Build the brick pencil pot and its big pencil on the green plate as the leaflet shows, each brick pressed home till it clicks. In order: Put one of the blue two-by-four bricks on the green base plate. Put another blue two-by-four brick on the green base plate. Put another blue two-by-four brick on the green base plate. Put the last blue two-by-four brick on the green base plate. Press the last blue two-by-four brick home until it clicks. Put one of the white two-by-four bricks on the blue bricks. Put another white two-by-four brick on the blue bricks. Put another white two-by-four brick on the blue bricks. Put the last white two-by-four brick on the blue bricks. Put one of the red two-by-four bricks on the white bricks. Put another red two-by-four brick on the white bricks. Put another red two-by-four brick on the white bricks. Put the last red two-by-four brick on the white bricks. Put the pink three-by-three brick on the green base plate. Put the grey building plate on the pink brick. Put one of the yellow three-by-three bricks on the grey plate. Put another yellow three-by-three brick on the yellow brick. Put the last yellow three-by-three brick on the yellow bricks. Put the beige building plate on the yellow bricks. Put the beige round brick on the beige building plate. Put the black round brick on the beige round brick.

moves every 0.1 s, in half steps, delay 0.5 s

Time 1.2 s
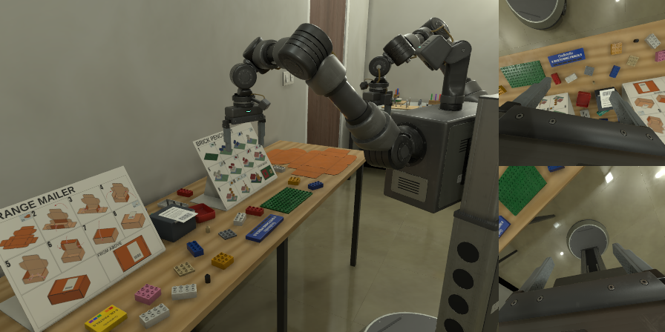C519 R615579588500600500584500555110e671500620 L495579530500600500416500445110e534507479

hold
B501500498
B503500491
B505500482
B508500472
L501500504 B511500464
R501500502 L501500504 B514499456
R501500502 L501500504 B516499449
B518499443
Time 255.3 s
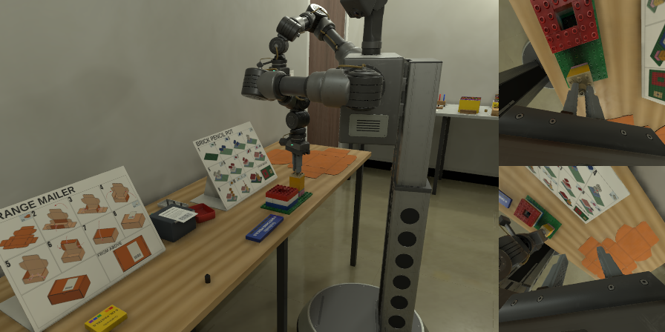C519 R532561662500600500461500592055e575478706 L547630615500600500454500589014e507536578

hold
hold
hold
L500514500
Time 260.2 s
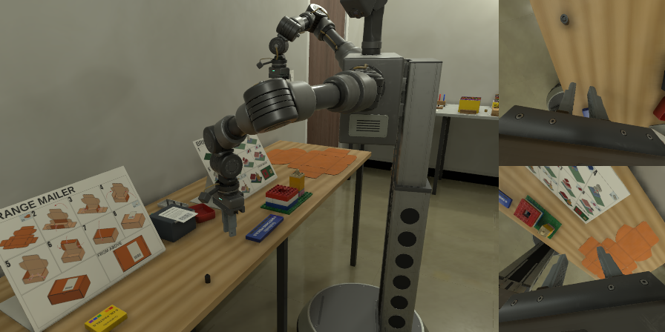C519 R532561662500600500461500592055e575478706 L478637488500600500447500585023e513535451

L483526469
L493512488
hold
hold
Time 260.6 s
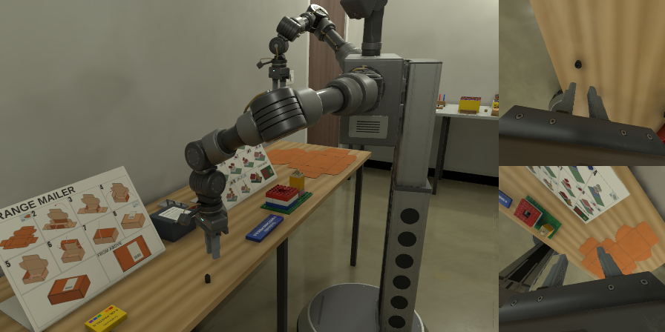C519 R532561662500600500461500592055e575478705 L470642472500600501446500584023e515539449

hold
hold
L500520502
L501540504
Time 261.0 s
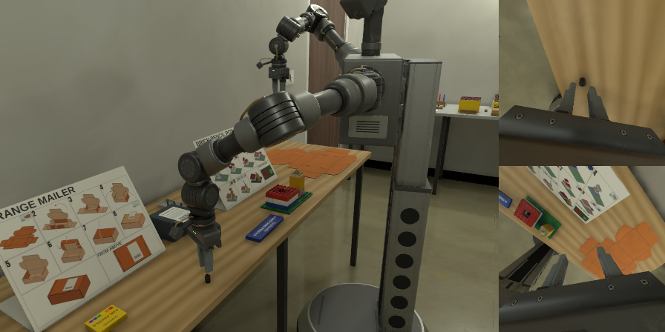C519 R532561662500600500461500592055e575478705 L467646467500600500445500584023e514541450

L503550505
L500544502
L500526502
hold
L502500500
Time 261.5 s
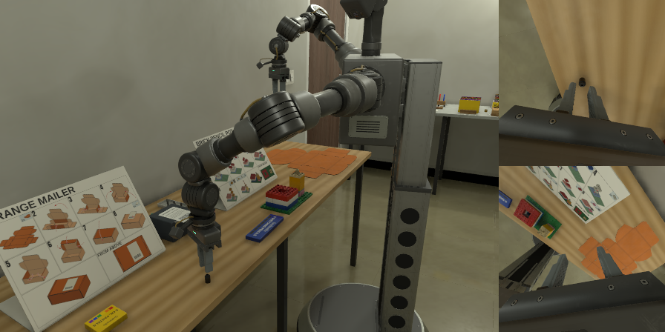C519 R532561662500600500461500592055e575478705 L468649468500600500445500584023e513543451

hold
hold
L500500500500500500477
hold
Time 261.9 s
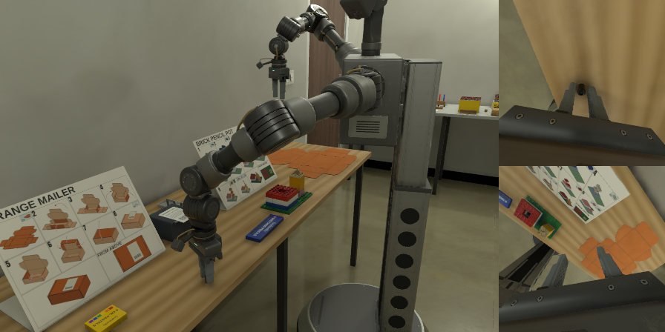C519 R531561662500600500461500592055e575478705 L467655468500600500445500584023e512546453

hold
hold
L500486500
L500462500e506474491
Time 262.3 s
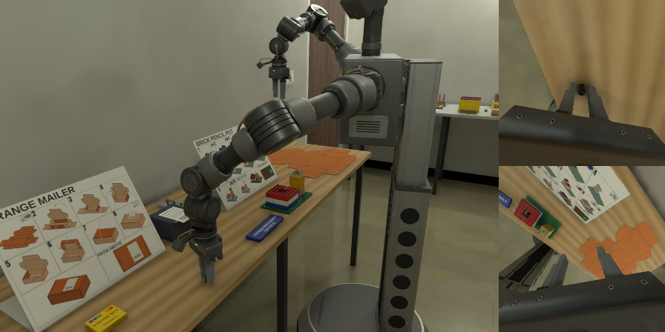C519 R532561662500600500461500592055e575478705 L468655468500600500445500584023e512546453

L504438509
L513424524
L527432550500502500500
L543452577
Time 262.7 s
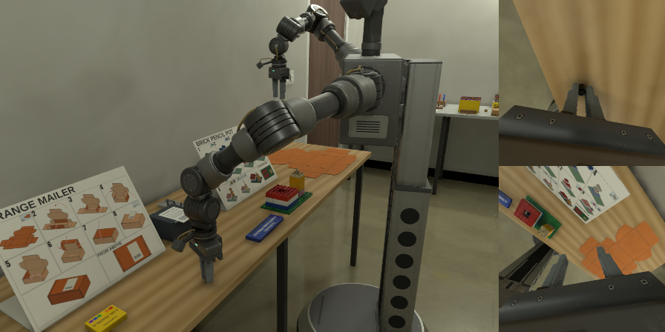C519 R532561662500600500461500592055e575478705 L468655468500600500445500584014e512545453

L554472598
L556482605500502498500e479492517
L556484607e468490529
L556484605500502498500
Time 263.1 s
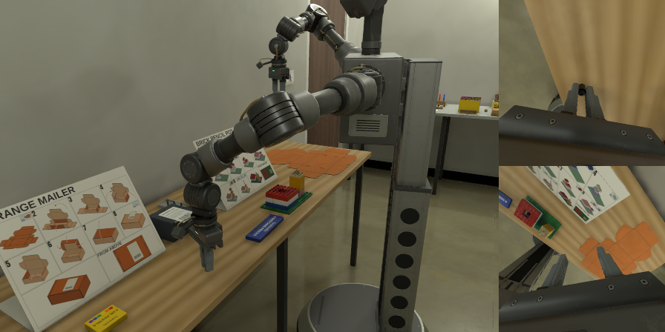C519 R532561662500600500461500592055e575478706 L469643471500600500445500584014e516538449

L558482605500502498500
L558484605
L558486605500502500500
L556486605500504500500e443496580
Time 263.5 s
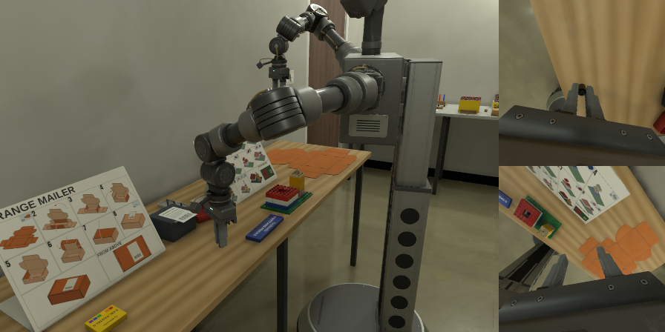C519 R532561662500600500461500592055e575478706 L481637493500600500447500585014e513536452

L557486607e439494594
L556484607e443496605
L557486607e446498616
Re500500500 L556486605500502500500e452496624
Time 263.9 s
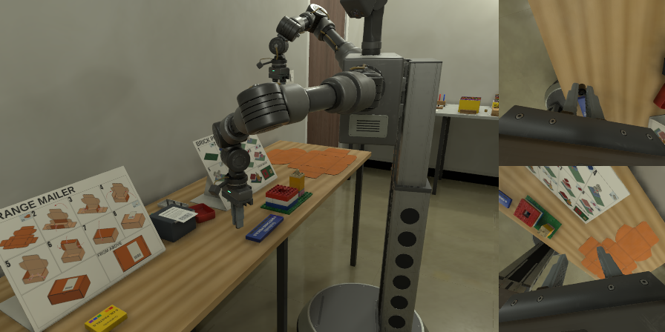C519 R532561662500600500461500592055e575478706 L491634512500600500447500585014e504536462

Re502500500 L558486605e460496634
L558486605500502498500e471492641
L557486607500502498500e481474650
L557488607e494472655
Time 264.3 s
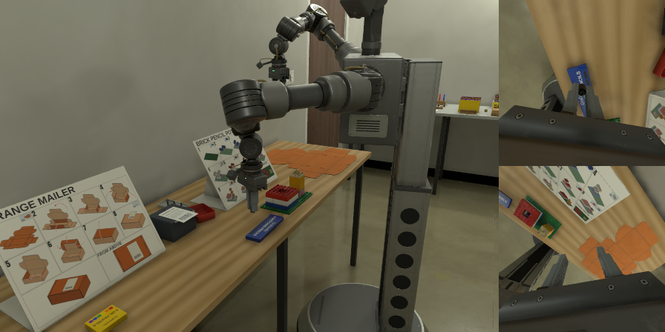C519 R532561662500600500461500592055e575478706 L503631533500600500449500586014e492535483

L556488605500502500500e506480648
L556488605e517492638
L556486607502502500500e526494632
L558488605502502500500e534494626
